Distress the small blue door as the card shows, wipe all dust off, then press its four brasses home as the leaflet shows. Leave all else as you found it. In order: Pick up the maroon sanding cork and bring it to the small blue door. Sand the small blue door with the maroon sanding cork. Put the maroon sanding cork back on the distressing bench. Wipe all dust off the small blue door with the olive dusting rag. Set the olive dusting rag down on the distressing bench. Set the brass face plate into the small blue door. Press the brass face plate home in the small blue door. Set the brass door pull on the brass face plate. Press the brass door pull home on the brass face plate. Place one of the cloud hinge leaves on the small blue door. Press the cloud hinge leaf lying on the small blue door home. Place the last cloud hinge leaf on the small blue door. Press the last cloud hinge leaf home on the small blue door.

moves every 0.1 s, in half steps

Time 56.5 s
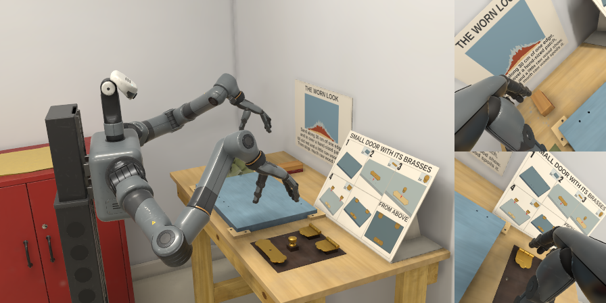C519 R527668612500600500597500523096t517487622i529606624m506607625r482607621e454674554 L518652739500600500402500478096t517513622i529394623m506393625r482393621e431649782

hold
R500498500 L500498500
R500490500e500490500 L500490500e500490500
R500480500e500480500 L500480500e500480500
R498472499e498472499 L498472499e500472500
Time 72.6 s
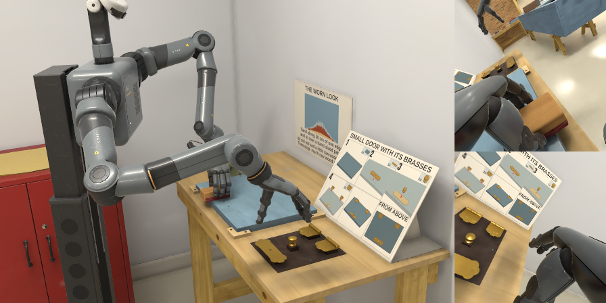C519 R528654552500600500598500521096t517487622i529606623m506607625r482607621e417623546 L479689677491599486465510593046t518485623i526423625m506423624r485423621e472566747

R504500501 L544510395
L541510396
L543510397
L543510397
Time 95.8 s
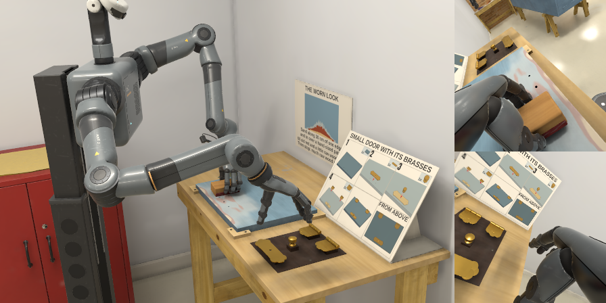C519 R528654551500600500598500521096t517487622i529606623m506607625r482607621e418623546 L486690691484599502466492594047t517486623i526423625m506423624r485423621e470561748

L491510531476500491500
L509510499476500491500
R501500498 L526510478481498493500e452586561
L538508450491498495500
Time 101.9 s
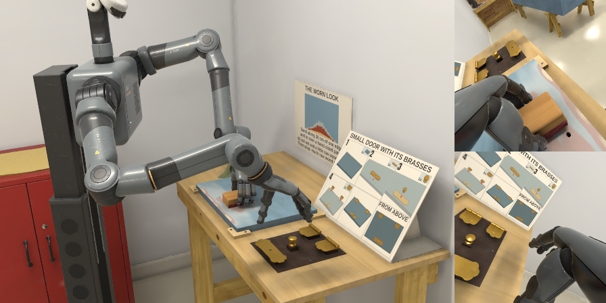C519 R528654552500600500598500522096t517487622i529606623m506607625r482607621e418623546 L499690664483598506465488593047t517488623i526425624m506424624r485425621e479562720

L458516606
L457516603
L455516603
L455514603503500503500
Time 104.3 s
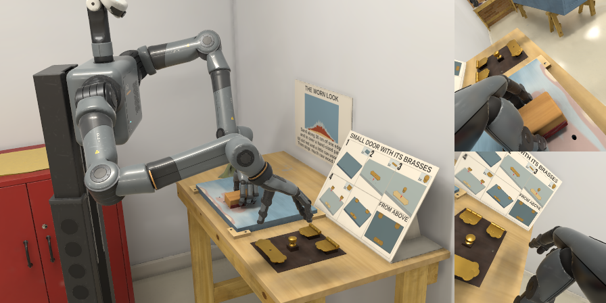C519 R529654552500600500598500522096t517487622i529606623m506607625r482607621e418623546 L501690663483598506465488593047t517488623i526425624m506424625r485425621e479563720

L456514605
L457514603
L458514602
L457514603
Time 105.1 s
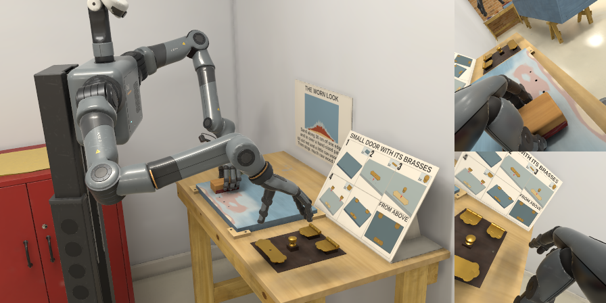C519 R529654553500600500598500522096t517487622i529606623m506607625r482607621e418623546 L487690696486599496465499593047t516488623i526425624m506424625r485425621e463566761

hold
hold
L494508476489502496500
L491512456476502491500
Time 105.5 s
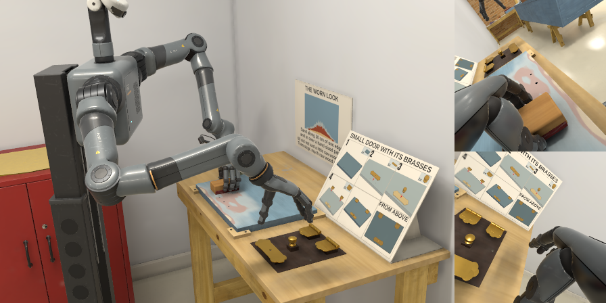C519 R529654552500600500598500522096t517487622i529606623m506607625r482607621e418623546 L486691693489599490465505594047t516488623i526425624m506424625r485425621e461570764

L504510438481500493500
L523508421
L537508401498500499500
L543508397
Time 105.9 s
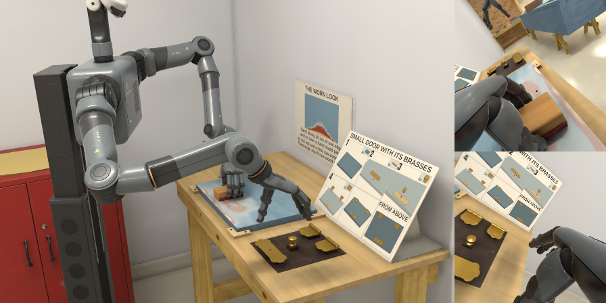C519 R528653553500600500598500522096t517487622i529606623m506607625r482607621e418623546 L490691679491598485465511593047t516489623i526425624m506425625r485425621e469572753

L539506401
L537506407
L537506407
L538506405
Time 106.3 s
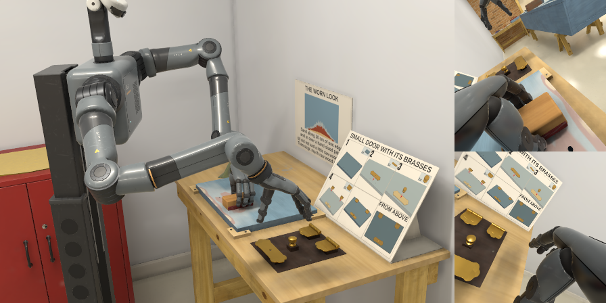C519 R528653553500600500598500522096t517487622i529606623m506607625r482607621e418623546 L499691657490598486465510593047t516489623i526425624m506425625r485425621e478572733

L531504418509500504500
L522500440524500509500
L505504481530500511500
L490508522530500511500
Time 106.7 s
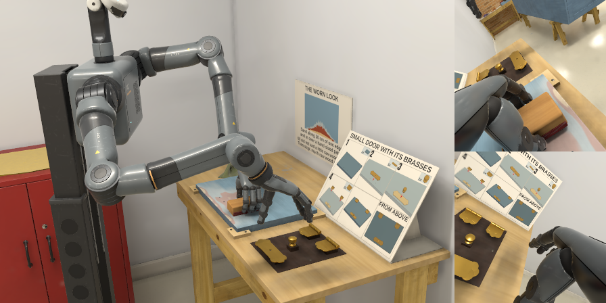C519 R529654552500600500598500522096t517487622i529606623m506607625r482607621e418623546 L503690648484599501465493593047t516488623i526425624m506424625r485425621e480568714

R500500504 L474512565521500508500
L462514595
R504498508 L460514607
L458514606504500501500
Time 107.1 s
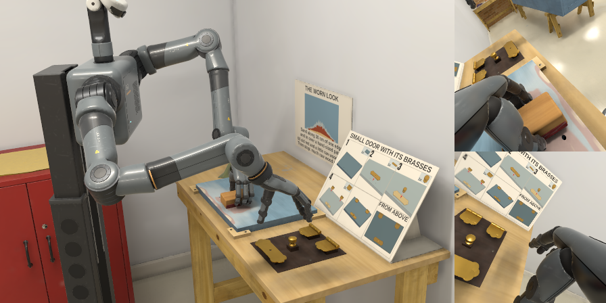C519 R529654553500600500598500522096t517487622i529606623m506607625r482607621e418623546 L496690666482598506465488593047t516489623i526425624m506425625r485425621e479561718

L459514604
L457514603e489494569
L457514603e485498575
R501500503 L458512600503500503500e478502581
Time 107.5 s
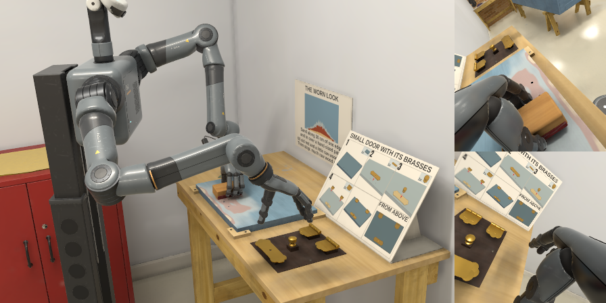C519 R529654552500600500598500522096t517487622i529606623m506607625r482607621e418623546 L489690683483598506465488593048t516489623i526425624m506425625r485425621e476558733

L461510586492502499500e460524617
R500498500 L472508564481502495500e439548646
L485506541485500494500e449540603
Le480514535
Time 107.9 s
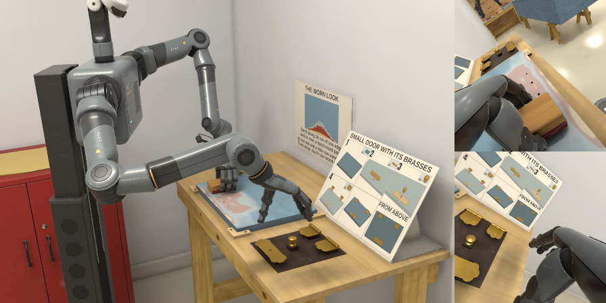C519 R529654553500600500598500522096t517487622i529606623m506607625r482607621e418623546 L484690695486599496465499594047t516488623i526425624m506424625r485425621e465565758

L499504504
hold
L500498500
L503468503
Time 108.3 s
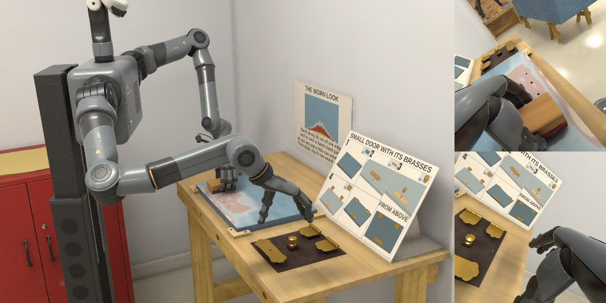C519 R529654552500600500598500522096t517487622i529606623m506607625r482607621e418622546 L483690696486599496465499594047t516488623i526425624m506424625r485425621e464565759

L508436507500496500500
L522440517500474500500
L534466528500450500500
L549486535500438500500e505460470
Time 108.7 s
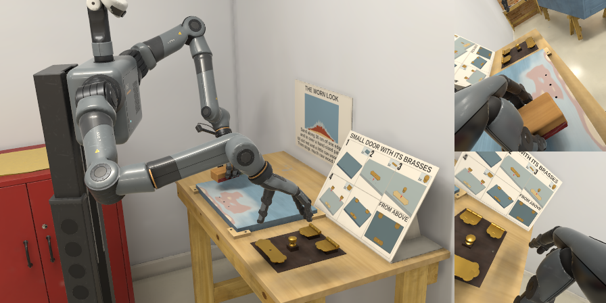C519 R529654553500600500598500522096t517487622i529606623m506607625r482607621e418622546 L487680699487599493448499585047t516488623i526425624m506424625r485425621e462553757

L555494542501432498500e500482487
L555500546500432500500e500494496
L544502538498448499500
L521502518498476499500
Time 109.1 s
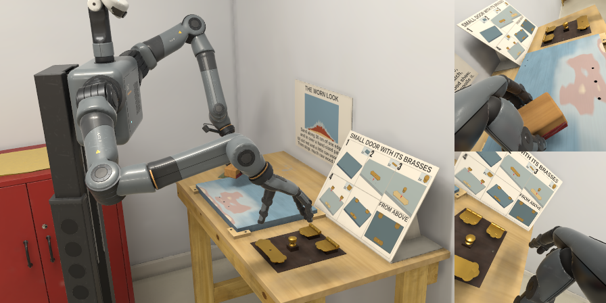C519 R529654553500600500598500522096t517487622i529606623m506607625r482607621e418623546 L499679708492599488415500553047t516488623i526425624m506424625r485425621e462551756

hold
hold
hold
L500476500500514500500
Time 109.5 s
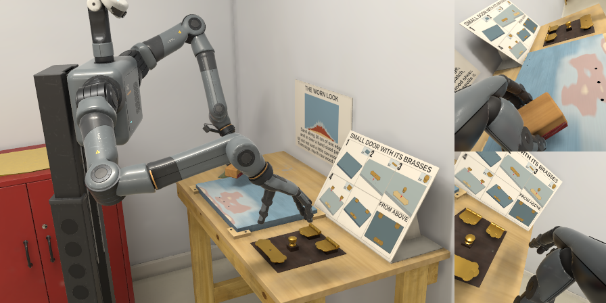C519 R529654552500600500598500522096t517487622i529606623m506607625r482607621e418623546 L499679708492599487414500551047t516488623i526425624m506424625r485425621e462551756

L500452500500526500500
L500440500500532500500
L498444499500532500500
L500464500500520500500
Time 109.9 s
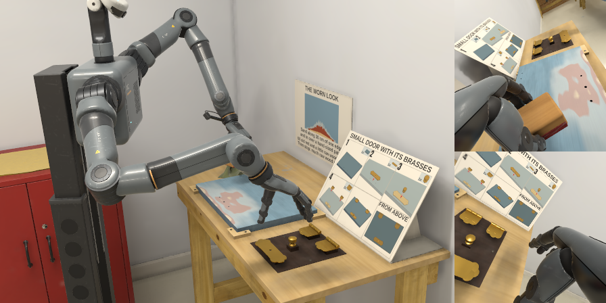C519 R529654552500600500598500522096t517487622i529606623m506607625r482607621e418623546 L499667708490599489428500570047t516488623i526425624m506424625r485425621e454545761

hold
hold
hold
L493504489495498513500
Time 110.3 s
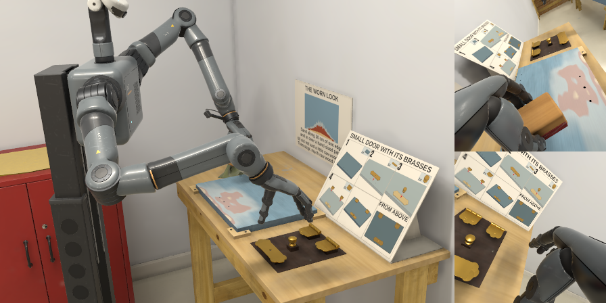C519 R529654552500600500598500522096t517487622i529606623m506607625r482607621e418623546 L499667708489599489429500570047t516488623i526425624m506424625r485425621e453545761

L489506479492494527500
L491508479494490534500
L495510485498488533500
L499510491503486533500
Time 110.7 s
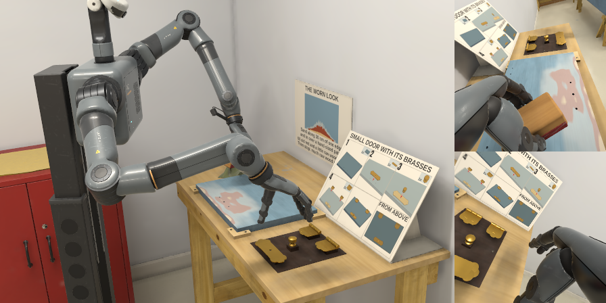C519 R529654552500600500598500522096t517487622i529606623m506607625r482607621e418623546 L497669704466593484426484565047t516488623i526425624m506424625r485425621e457547759

L501510498506484530500
L505510504511480528500e524496464
L509510510515478523500e523492462
L514508514516476519500e522490459
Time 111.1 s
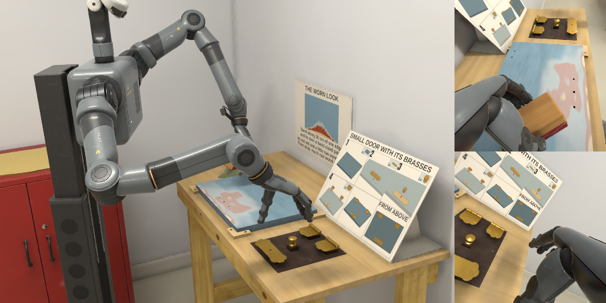C519 R529654552500600500598500522096t517487622i529606623m506607625r482607621e418623546 L498671705451586485422464551047t516488623i526425624m506424625r485425621e462547751

L519508518518474515500e519492462
L522508521519472511500e509498482
L523506524521472508500e499502504
L525506524519470505500e496508516
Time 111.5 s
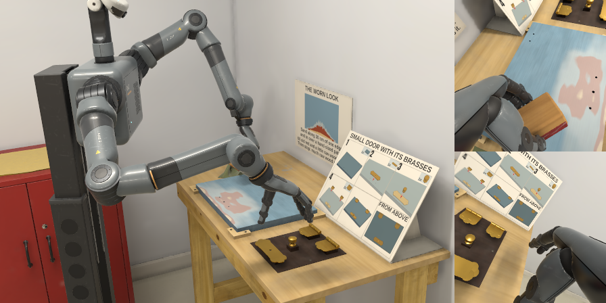C519 R529654552500600500598500522096t517487622i529606623m506607625r482607621e418623546 L502672710447583487417452529047t516488623i526425624m506424625r485425621e464546748

L527504525519470501500e496510516
L531502526518468498500e494508515
L533502527517468496500e496506511
L535500526517468494500e496506509
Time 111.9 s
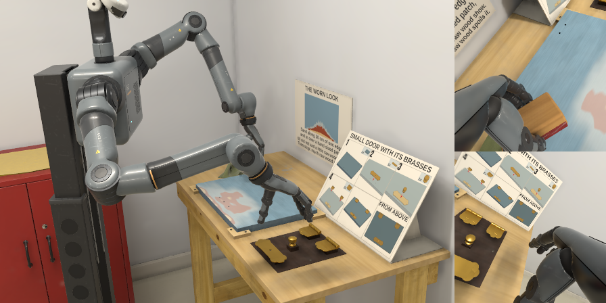C519 R529654552500600500598500522096t517487622i529606623m506607625r482607621e418623546 L509673716451586486413450502047t516488623i526425624m506424625r485425621e463548751

L534498528516468491500e496506509
L534496530514468490500e496506511
L534494530513468488500e494508515
L534494530513468488500e492512521
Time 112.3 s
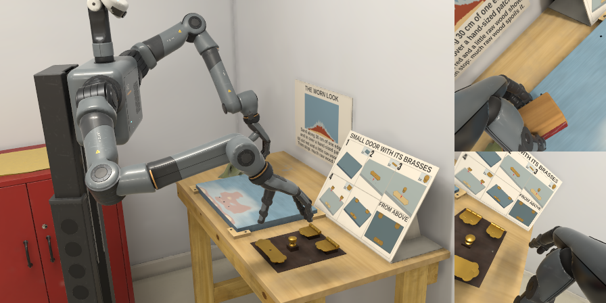C519 R529654552500600500598500522096t517487622i529606623m506607625r482607621e418623546 L517672722460591485412458477047t516488623i526425624m506424625r485425621e462550754

L532492529511470487500e491518524
L534490530510470485500e488520527
L533490532510468485500e488520526
L528496528509466486500e494526521
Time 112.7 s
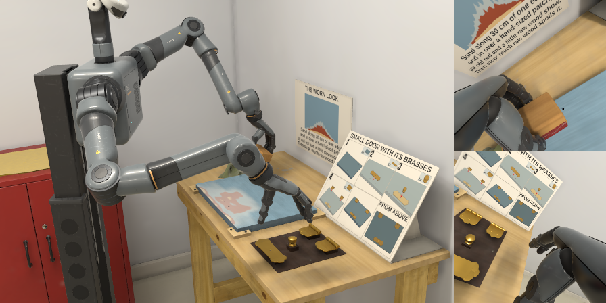C519 R529654552500600500598500522096t517487622i529606623m506607625r482607621e418623546 L523671728472595485416468456047t516488623i526425624m506424625r485425621e460554759

L526504522508466490500e501530515
L524510522507466494500e509532505
L525510520507464494500e509532504
L523510519507464494500e510534502
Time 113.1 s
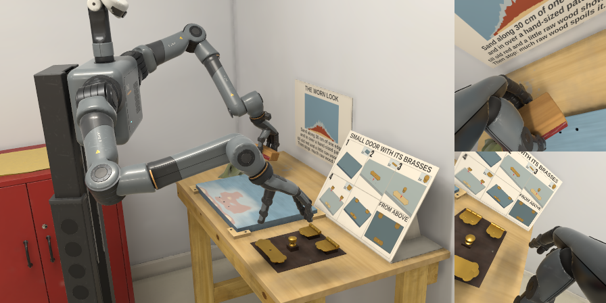C519 R529654552500600500598500522096t517487622i529606623m506607625r482607621e418623546 L530673733483597484431476432047t516488623i526425624m506424625r485425621e461560761

L523510519507464492500e510538502
L523510519507464492500e511536498
L523510519507464494500e513534494
L523510519507464494500
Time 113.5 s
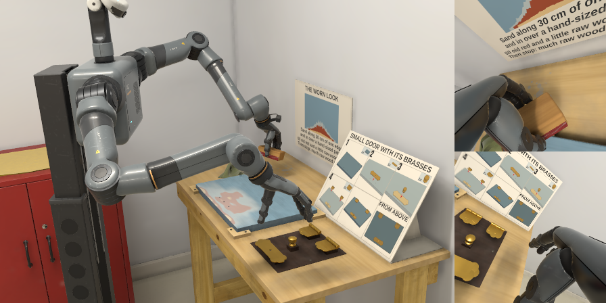C519 R529654552500600500598500522096t517487622i529606623m506607625r482607621e418623546 L535675737490598485448482416047t516488623i526425624m506424625r485425621e464568761

L525510520507466494500
L525510518507466492500
L523508517507464492500
L523510519507464494500
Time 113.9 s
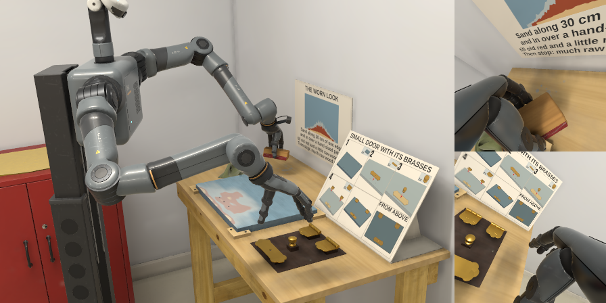C519 R529654552500600500598500522096t517487622i529606623m506607625r482607621e418623546 L540677741499599489472489405047t516488623i526425624m506424625r485425621e468573756

L525510520507464494500
L525510520507464492500
L525510520507464492500
L523510519507464494500
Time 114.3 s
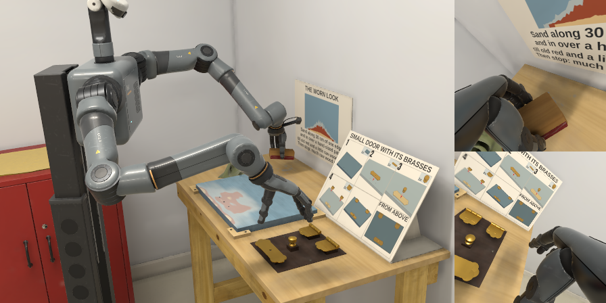C519 R529654552500600500598500522096t517487622i529606623m506607625r482607621e418623546 L546679746506600494498494400047t516488623i526425624m506424625r485425621e472579750

L523510517507464494500e520532458
L522510517507466492500e518530458
L520514514507466492500
L518526515506472496500
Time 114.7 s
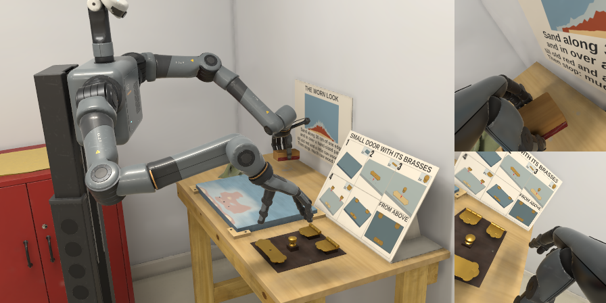C519 R529654552500600500598500522096t517487622i529606623m506607625r482607621e418623546 L551683750512599502527499404047t516488623i526425624m506424625r485425621e476586741

L517538513503480497500
L510554508503488497500
L501562503
L500552500
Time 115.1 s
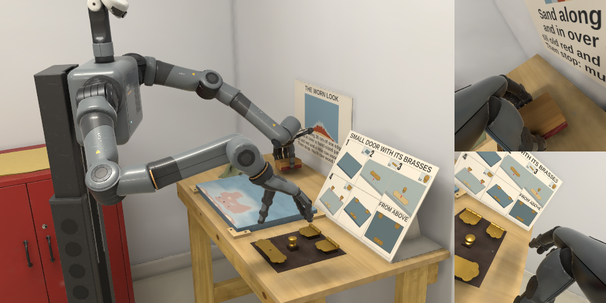C519 R529654552500600500598500522096t517487622i529606623m506607625r482607621e418623546 L553693751512599505534500406047t516488623i526425624m506424625r485425621e476601731

L500534500
L500516500
hold
hold
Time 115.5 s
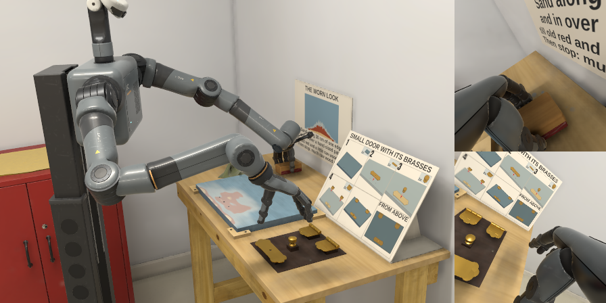C519 R529654552500600500598500522096t517487622i529606623m506607625r482607621e418623546 L553697751513599505534500406047t516488623i526425624m506424625r485425621e475607726

hold
L500502500
Lt503467493i499517497m500510497r500505499
Lt501488499i500506499m500504499r500502500
Lt500501500i500499500m500499500r500499500
Lt500501500i500499500m500499500
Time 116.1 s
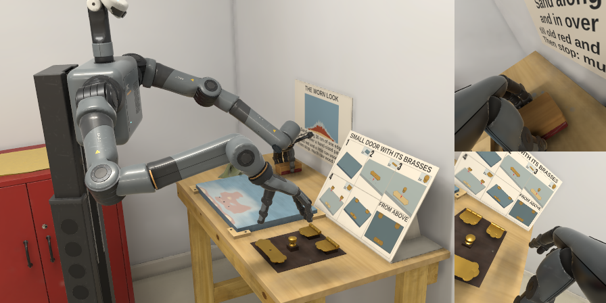C519 R529654552500600500598500522096t517487622i529606623m506607625r482607621e418623546 L553697752513599505534500406051t516491623i526424624m506423625r485424621e475607726

Lt500501500i500498500m500498500r500498500
Lt500501500i500498500m500498500r500497500
Lt500504499i501494500m500494500r499494500
Lt501504500i501491501m500493500r499492500
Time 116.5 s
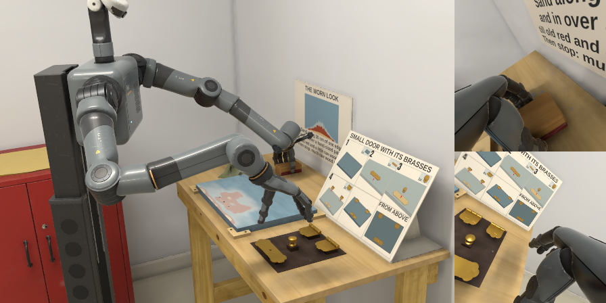C519 R529654552500600500598500522096t517487622i529606623m506607625r482607621e418623546 L553698751513599505533500406058t516493623i527419624m506419625r484419621e475608726

Lt501501500i501494500
Lt501498500i500498500
Lt500497500
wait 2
L502464501t500504500i500495500m500495499r500495500
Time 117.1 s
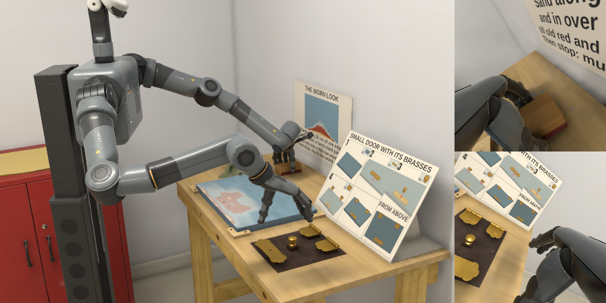C519 R529654552500600500598500522096t517487622i529606623m506607625r482607621e418623546 L553697751513599505533500406061t517492623i527415624m506415625r484415621e475607726

L500428500t500508500i501491500m500491499r499491500e516410559
L494414504500504500500m500492500
L483424504499512502500
L476448506499534502500
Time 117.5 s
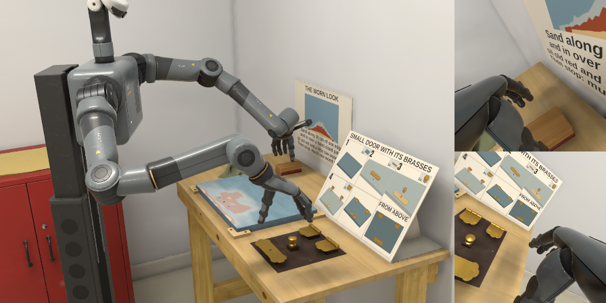C519 R529654552500600500598500522096t517487622i529606623m506607625r482607621e418623546 L552682752513599505530501404077t517500623i528406624m506406625r483406621e476589739

L469474508501554503500
L460492509500564504500
L457498507500566504500e454462577
L454500508500566504500e444478580
